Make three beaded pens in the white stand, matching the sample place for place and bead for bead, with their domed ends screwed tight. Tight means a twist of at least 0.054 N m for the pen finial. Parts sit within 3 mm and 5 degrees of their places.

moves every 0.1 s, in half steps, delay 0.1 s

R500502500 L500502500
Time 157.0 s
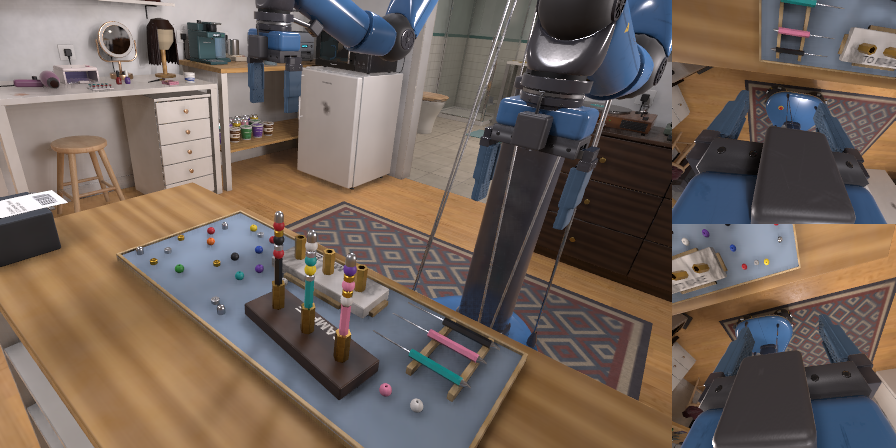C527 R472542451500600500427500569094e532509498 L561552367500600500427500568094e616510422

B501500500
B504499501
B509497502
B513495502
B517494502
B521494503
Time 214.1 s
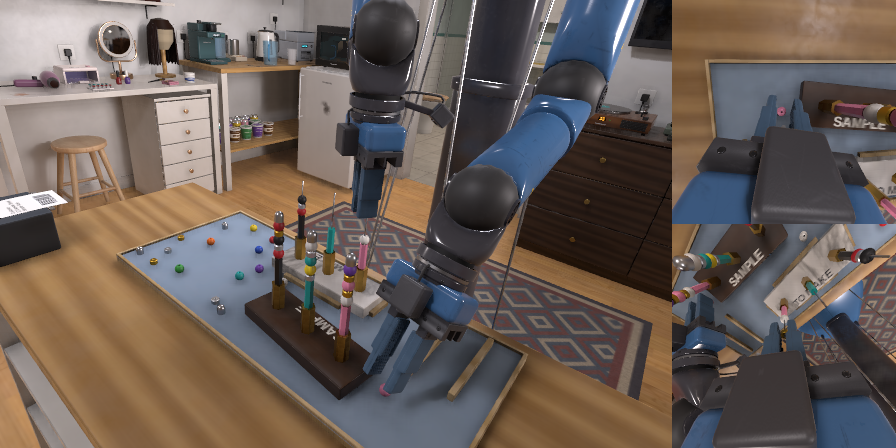C527 R514563380500600500471500596011e519515461 L520593333461587468436500577023e592520413

R503536500
R501524501499500499508
hold
hold
hold
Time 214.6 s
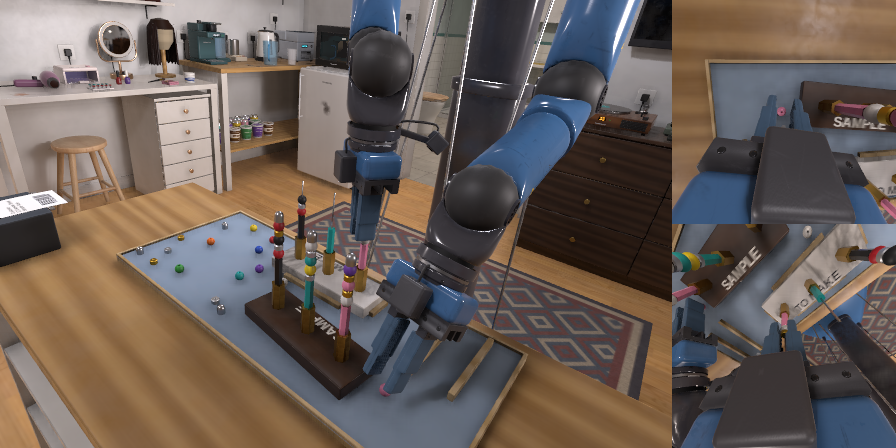C527 R514571380500600500471500596011e519515461 L520593333461587468436500577023e592520413

hold
R501488501
R501474501
R501454501
R499442501499498501500
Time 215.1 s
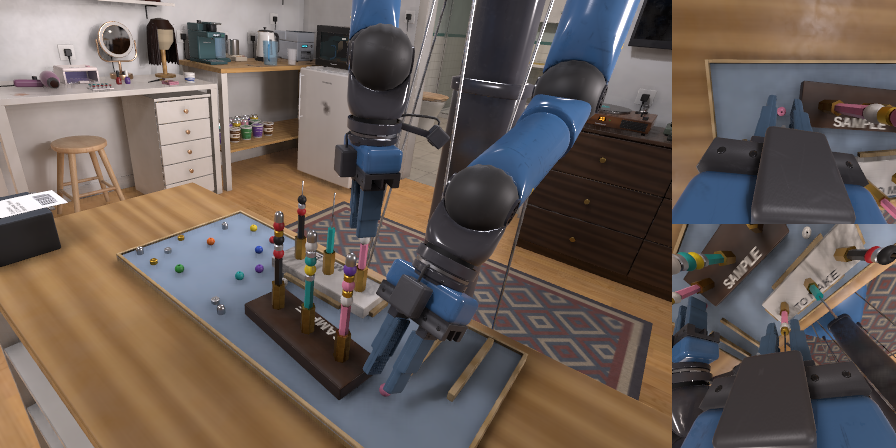C527 R514569380500600500471500596019e519515461 L520593333461587468436500577023e592520413

R487452498497492503500
R472470497497484503500
R455484494493476504500
R445494489489468505500
R441498491489466505500
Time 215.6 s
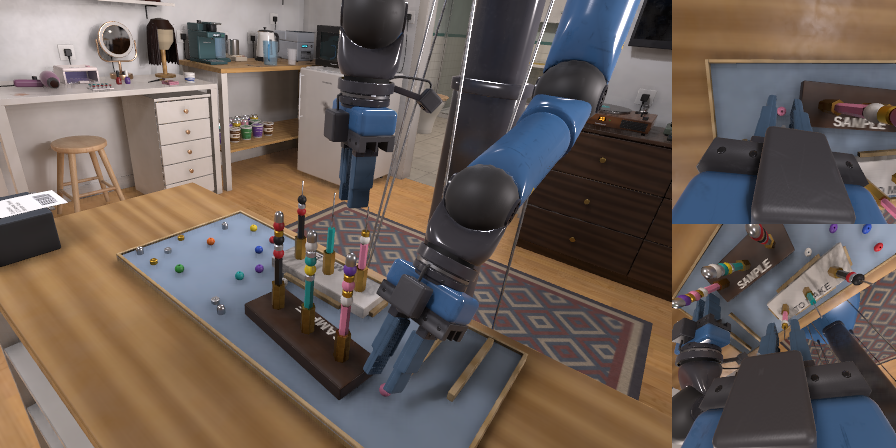C527 R508558379498600496460503592019e517515461 L520593333461587468436499577023e592520413

R441496491489466505500
R441496491489466505500
R442496489489466505500
R442496489489466505500
R442496489490466507500
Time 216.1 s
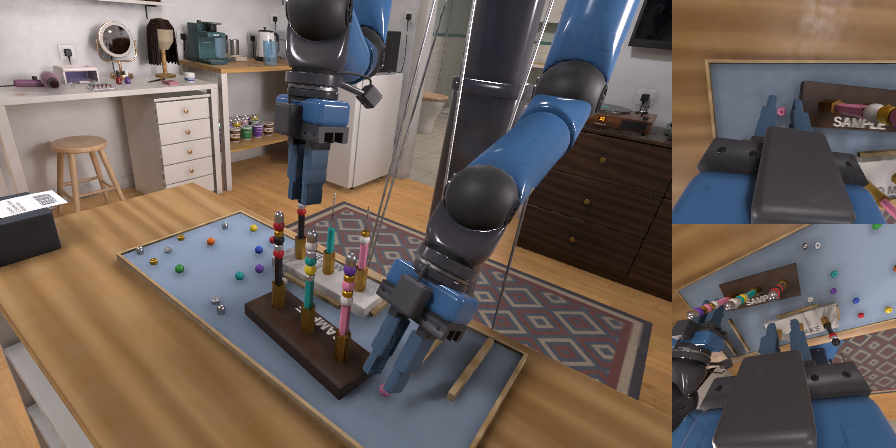C527 R491557376497599484432510573019e512515462 L520593333461587468436500577023e592520413

R444496491490468507500
R444496491489466505500
R445498492489466505500
R448500492489466505500
R452508494489466505500
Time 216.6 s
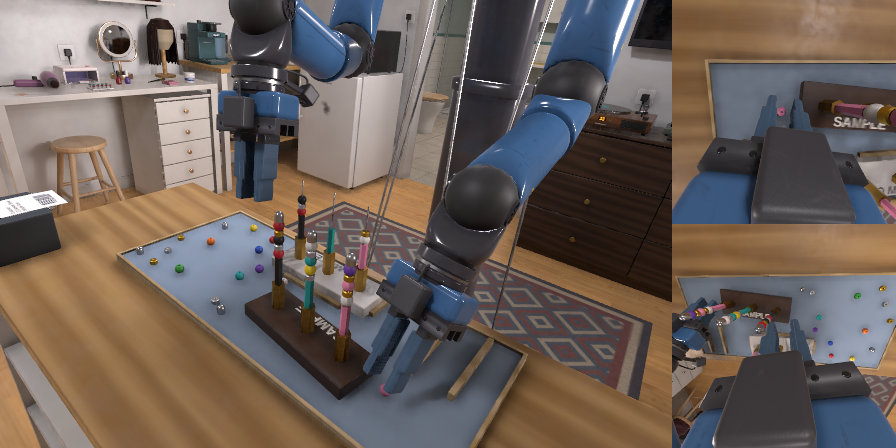C527 R475556373499596473412512546019e506514462 L520593333461587468436500577023e592520413

R456514495489466505500
R465522495489468505500
R472530497489468505500
R479540498489466505500
R486550500489466505500
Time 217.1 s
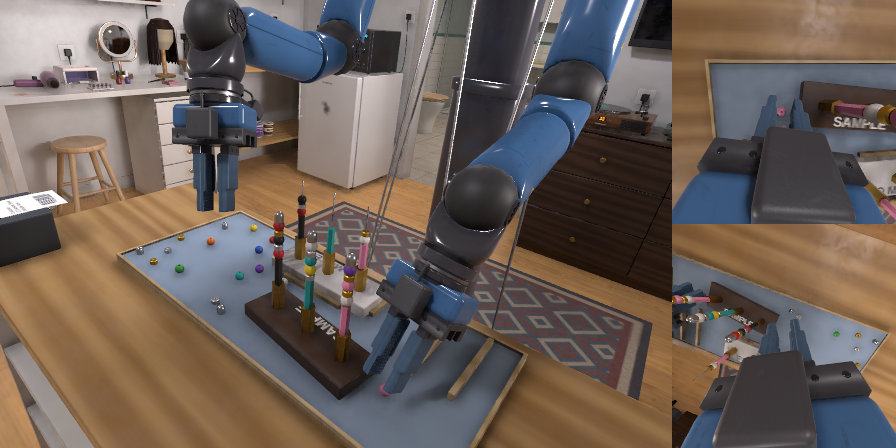C527 R464562371505593464402511514019e501513462 L520593333461587468436500577023e592520413

R493560501489466505500
R499566501489466505500
R503568503489468505500
R506568503489468505500
R506566503489470505500
